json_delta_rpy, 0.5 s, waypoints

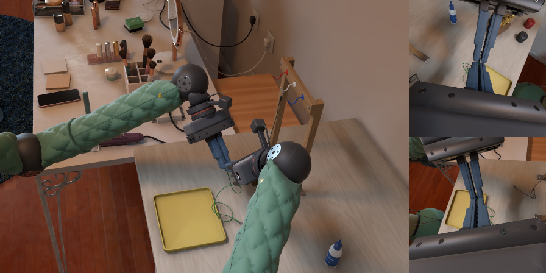R 876 141 203, -21 70 -68, 96 28 -1, 3. L 869 166 193, 19 -70 -68, -97 -26 0, 3. Camera 510 -527 994, 29 67 -68, 93 -36 5

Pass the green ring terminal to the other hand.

{"right": {"position": {"x": 0.2, "y": -0.7, "z": 0.4}, "rotation": {"roll": -0.1, "pitch": -0.4, "yaw": 0.0}, "grip": 0.21}, "left": {"position": {"x": -0.3, "y": 0.1, "z": 0.1}, "rotation": {"roll": 0.0, "pitch": -0.1, "yaw": 0.0}, "grip": 0.00}}
